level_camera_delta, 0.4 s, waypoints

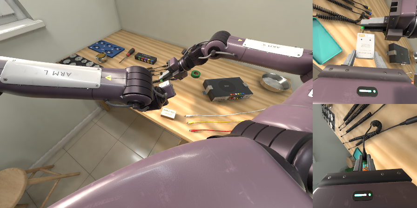R 35 391 438, -69 71 11, 72 69 6, 13. L 45 383 329, 30 66 69, 88 -47 7, 54. Camera 490, 0 82 57, 100 0 0

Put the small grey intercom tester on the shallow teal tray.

R501500492500500500487 L500500501500500500490
